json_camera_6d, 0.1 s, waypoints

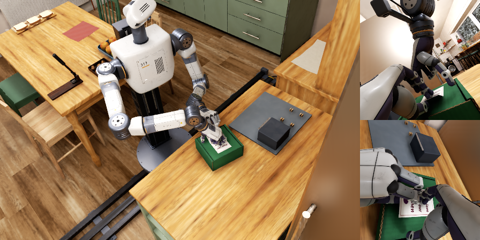R 155 105 1476, -3 66 75, 100 5 -1, 70, tips 15 4 124, 24 89 126, 6 89 125, -10 41 66, -22 39 59. L 167 62 1498, 41 91 -9, -25 21 94, 26, tips 14 -24 124, 24 -65 126, 6 -65 125, -10 -41 60, -22 -40 54. Base. Camera 1288, -12 -66 -74
{"right": {"position": [0.155, 0.105, 1.476], "rotation": [0.041, -0.749, 0.661, 0.999, 0.049, -0.006], "gripper": 0.070, "thumb": [0.015, 0.004, 0.124], "index": [0.024, 0.089, 0.126], "middle": [0.006, 0.089, 0.125], "ring": [-0.010, 0.041, 0.066], "little": [-0.022, 0.039, 0.059]}, "left": {"position": [0.167, 0.062, 1.498], "rotation": [-0.876, 0.364, -0.316, -0.252, 0.212, 0.944], "gripper": 0.026, "thumb": [0.014, -0.024, 0.124], "index": [0.024, -0.065, 0.126], "middle": [0.006, -0.065, 0.125], "ring": [-0.010, -0.041, 0.060], "little": [-0.022, -0.040, 0.054]}, "base": [0.000, 0.000, 0.000]}

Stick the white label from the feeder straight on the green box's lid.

{"right": {"position": [0.155, 0.112, 1.483], "rotation": [0.042, -0.753, 0.657, 0.997, 0.069, 0.016], "gripper": 0.073, "thumb": [0.015, 0.004, 0.124], "index": [0.024, 0.095, 0.125], "middle": [0.007, 0.091, 0.126], "ring": [-0.010, 0.041, 0.064], "little": [-0.021, 0.039, 0.059]}, "left": {"position": [0.166, 0.060, 1.499], "rotation": [-0.877, 0.362, -0.317, -0.251, 0.219, 0.943], "gripper": 0.027, "thumb": [0.017, -0.024, 0.124], "index": [0.024, -0.065, 0.125], "middle": [0.006, -0.064, 0.125], "ring": [-0.010, -0.041, 0.064], "little": [-0.021, -0.039, 0.059]}, "base": [0.000, 0.000, 0.000]}
